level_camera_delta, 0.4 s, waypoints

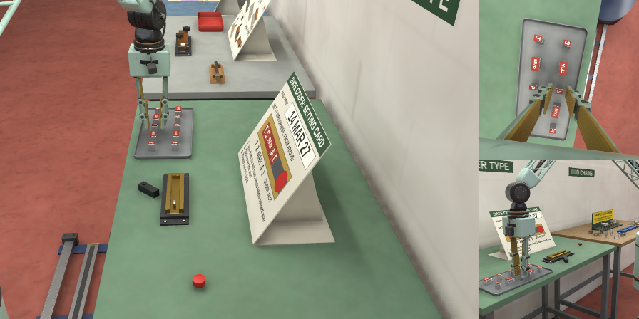R -254 715 1443, 0 100 0, -100 0 -8, 36. Camera 758, 1 51 86, 100 -2 0

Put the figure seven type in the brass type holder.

R500500500500500500477
